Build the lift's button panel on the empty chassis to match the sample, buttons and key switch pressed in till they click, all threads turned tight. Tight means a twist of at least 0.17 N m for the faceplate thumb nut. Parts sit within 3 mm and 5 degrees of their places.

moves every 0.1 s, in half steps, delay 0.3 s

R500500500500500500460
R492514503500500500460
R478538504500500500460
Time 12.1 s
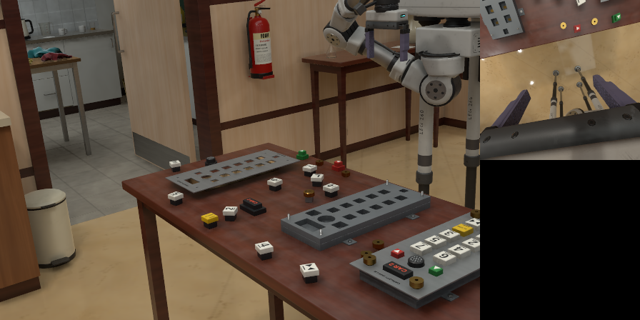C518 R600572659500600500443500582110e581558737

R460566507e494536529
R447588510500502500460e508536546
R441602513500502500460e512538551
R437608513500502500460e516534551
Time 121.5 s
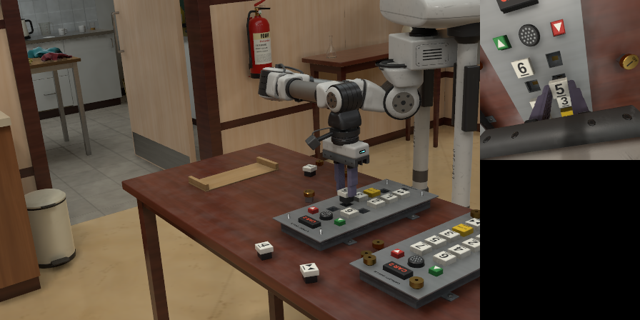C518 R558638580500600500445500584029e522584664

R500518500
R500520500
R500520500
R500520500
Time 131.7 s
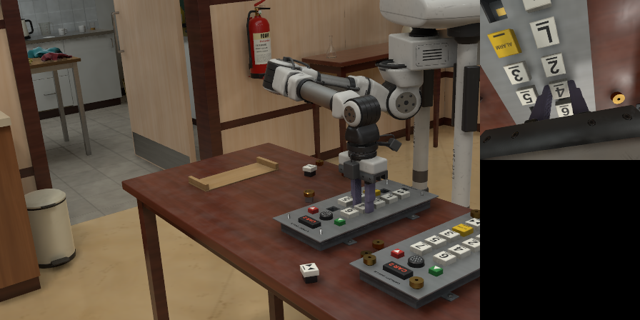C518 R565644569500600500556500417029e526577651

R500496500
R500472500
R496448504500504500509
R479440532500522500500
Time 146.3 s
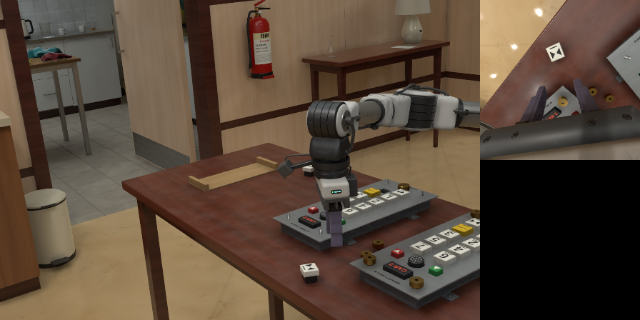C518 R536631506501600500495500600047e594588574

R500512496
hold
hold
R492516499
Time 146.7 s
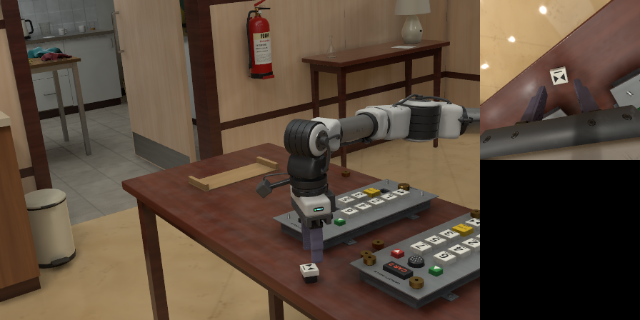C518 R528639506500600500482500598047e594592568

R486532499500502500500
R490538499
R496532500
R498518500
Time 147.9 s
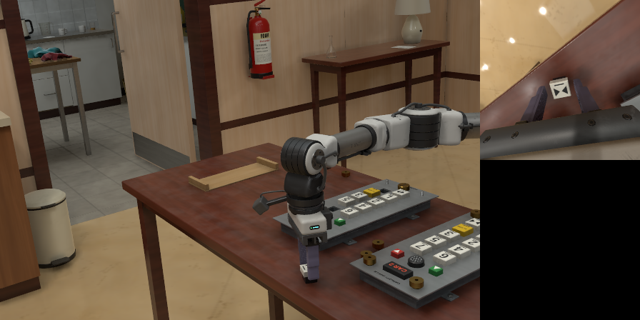C518 R526647506500600500483500599046e594596566

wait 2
R500472500
R502444502500502500500
R514422519500516500500
R528422542500536500500
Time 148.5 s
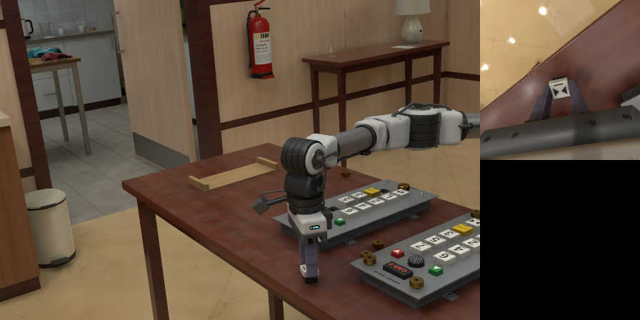C518 R526647506500600500483500599029e594596566

R544448571500560500500
R558482589500578500500
R565500599500586498500
R567500601500586498500
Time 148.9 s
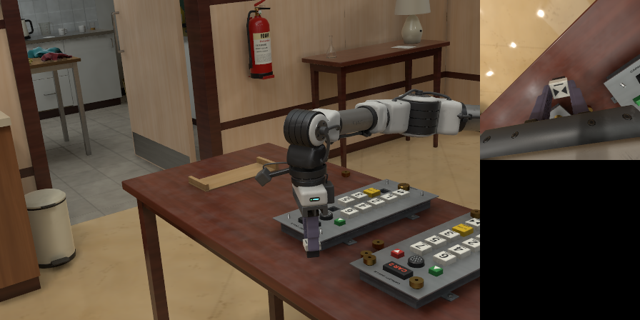C518 R529633510499600500496500600029e594589572

R567500601500586498500
R567500601500588498500
R567500601500588498500
R567500601500588498500e561498603
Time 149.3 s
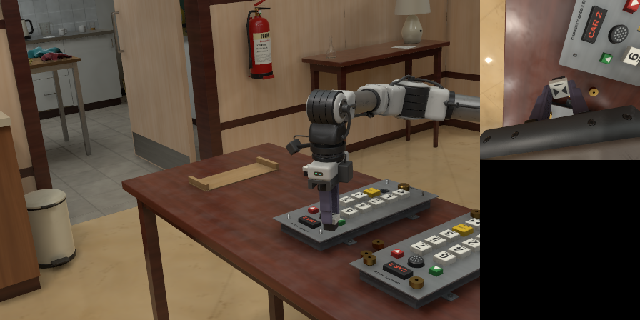C518 R542630530499600500554500584029e598587601

R567500601500588498500e568500599
R567502599500586498500
R567500599502586500500
R567500601502588498500
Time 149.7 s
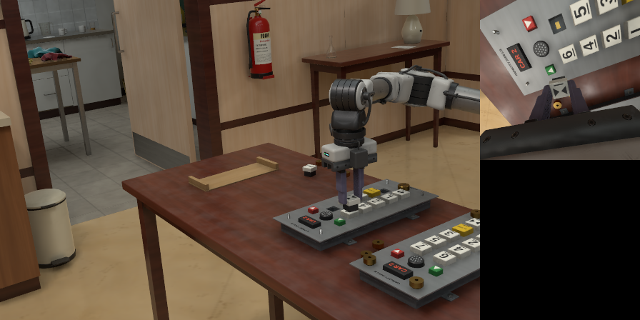C518 R556630552499600500594501535029e610586625

R567500601500588498500
R565502599500586500500
R560504591500580500500
R553510580500570498490
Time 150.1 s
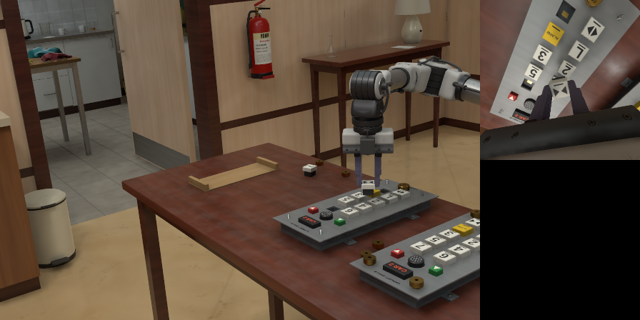C518 R569630574499600501596501471029e627583644

R534528551500546498500
R516540525500522500500
R505528508
hold
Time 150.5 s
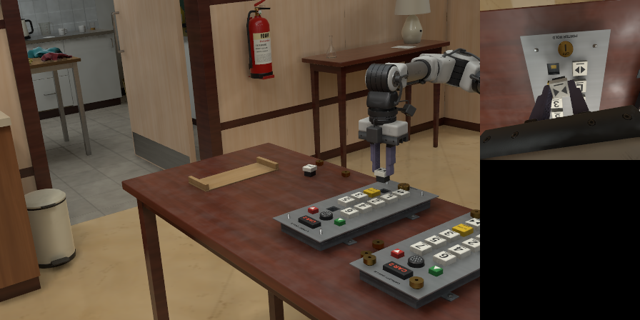C518 R582631594500600500563500423029e648582657

R500500500500500500500
hold
hold
hold
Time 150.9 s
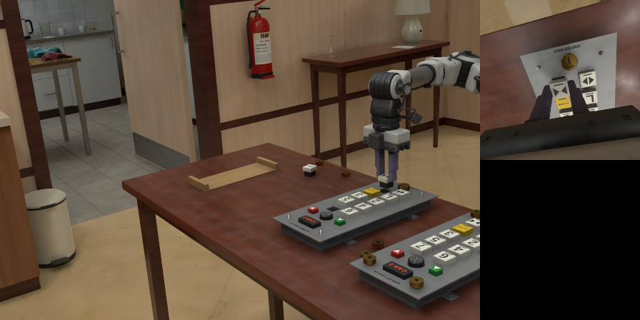C518 R584637597500600500555500417029e652584659

R494506499
R490512499
R492514499
R496514500
R500516500
R500518500
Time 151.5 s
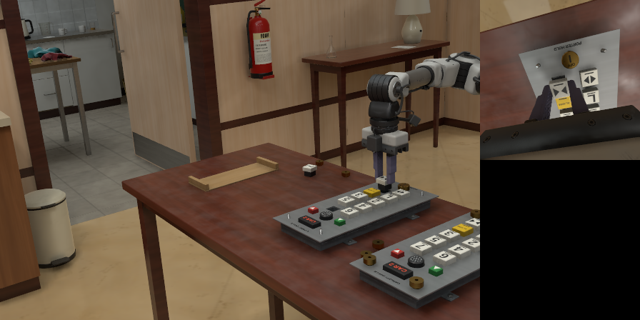C518 R583638597500600500555500417029e651584658

R500520500
R500524498
R500520498
R500520498
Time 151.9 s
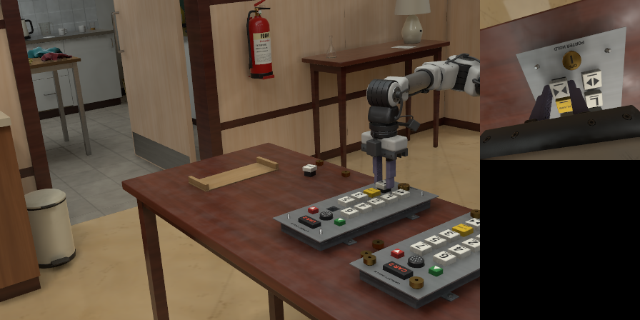C518 R583642597500600500555500417029e651586659

R500526498
R500530498
hold
hold
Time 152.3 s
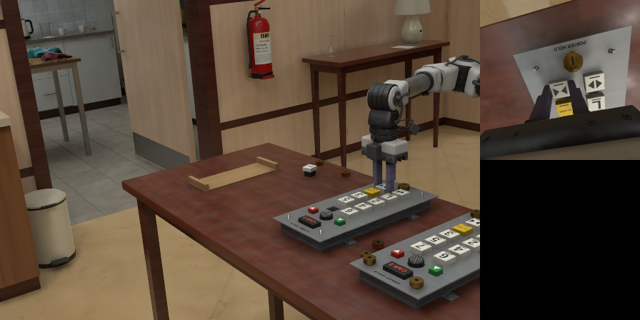C518 R582643597499600500555500417029e651587659

R502528498
hold
R502524498
R500512498
R500502498500500498510
R500498498
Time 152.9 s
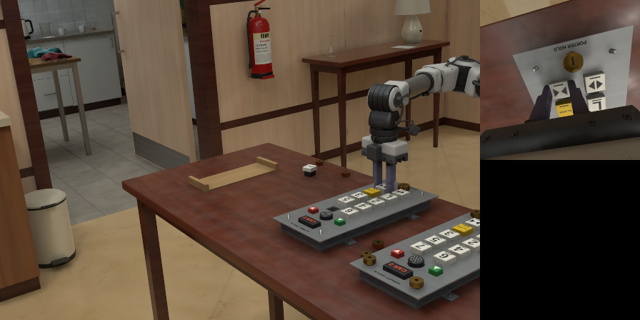C518 R582644597499600500555501417029e651587659

hold
hold
hold
hold
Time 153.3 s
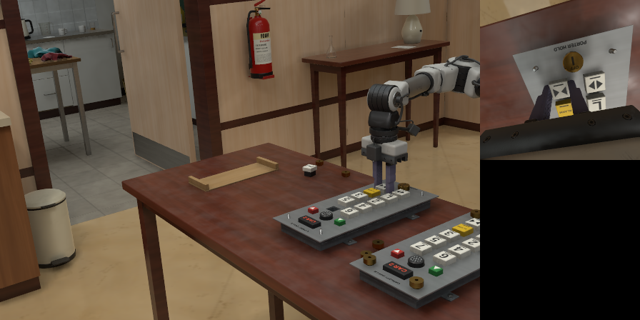C518 R582644597499600500555501417029e651587659

R500496502
R500472502
R497448506500496500509
R481440532500474500500
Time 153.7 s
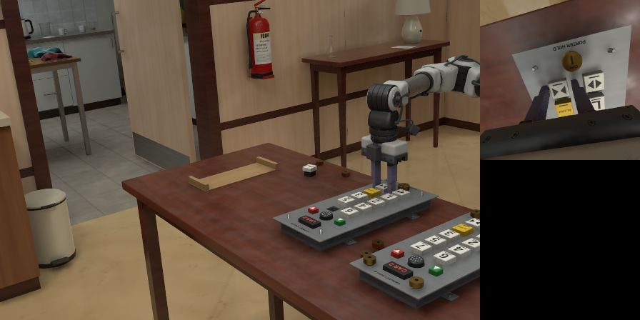C518 R582644597499600500555500417039e650587659

R461446561500448498500
R447468585500428498500
R438490598500416500500
R434500604500410500500
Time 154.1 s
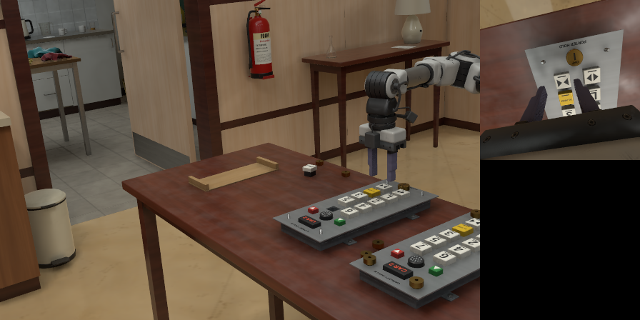C518 R581635600499600500562501421048e651583658

R435502606500410500500
R435504606500412502500
R434504604500412502500
R434502604500410502500
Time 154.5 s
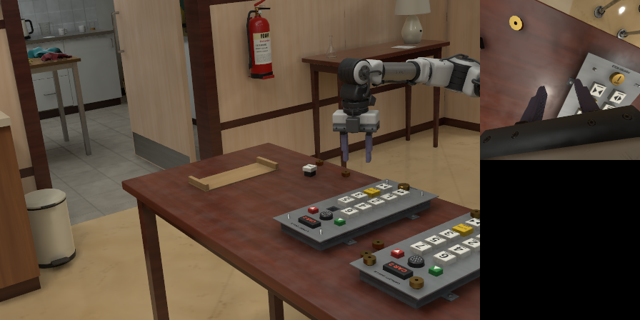C518 R568630620500600500595500469048e649587658

R436504602500412502500
R443514591502422502500
R452526574502436502500
R470540545502460502500
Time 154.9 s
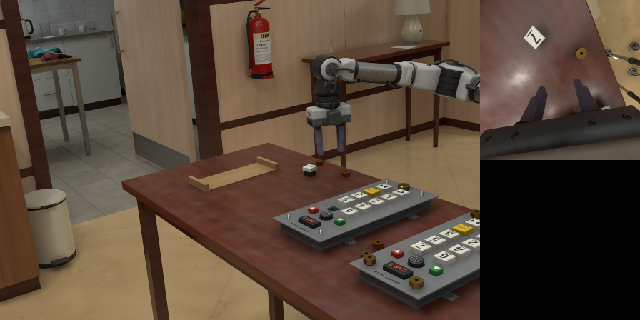C518 R555630639500600499597500526048e642590655

R488546519502482500500
R497530506
R498512500
hold
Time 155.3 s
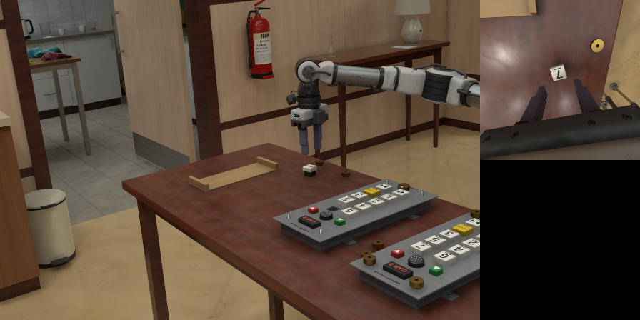C518 R543635658500600499569500572048e633592650

hold
R496518500
R494534499
R494538499
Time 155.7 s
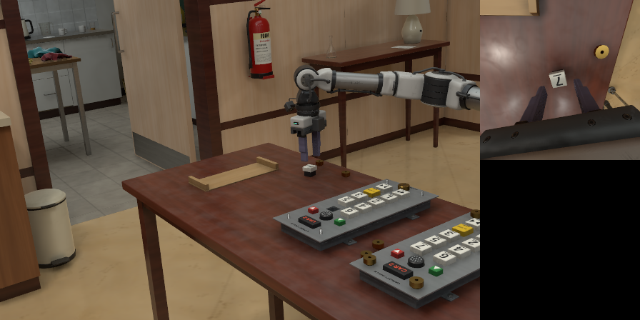C518 R543639658500600500567500574048e633594650

R496530500
R500518500
hold
R500500500
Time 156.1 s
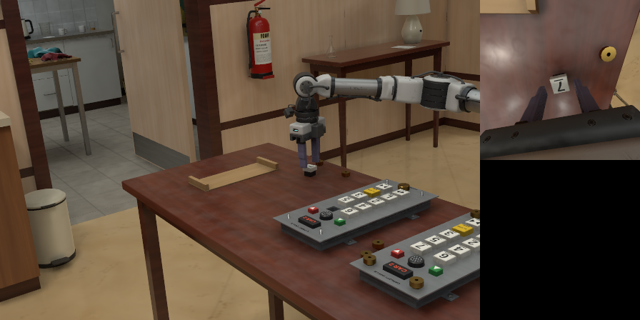C518 R542644658500600500567500574048e632597650

R500500500500500502474
hold
hold
hold
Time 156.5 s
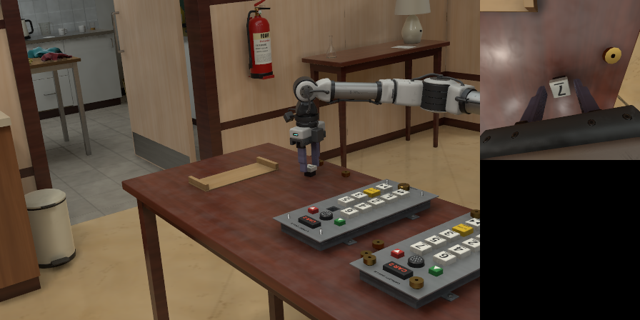C518 R542647658500600500567500574048e632598650

hold
hold
hold
R500500500500500500504
